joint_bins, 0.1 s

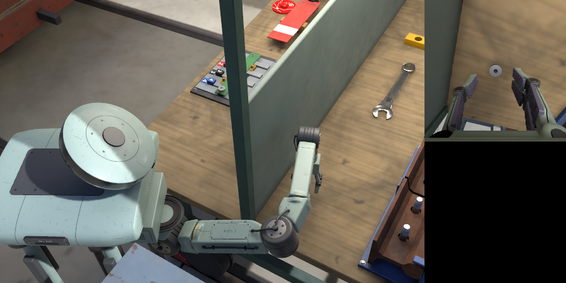R joints 16 103 -83 94 -77 95 0, 667 286 79, 0 0 -100, 99 -17 0, 66. Torso joints 601. Base. Camera 569 -830 1507, -13 68 -73, 99 9 -10

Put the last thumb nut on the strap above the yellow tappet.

129 126 126 130 126 126 126 97 128 128 128 128
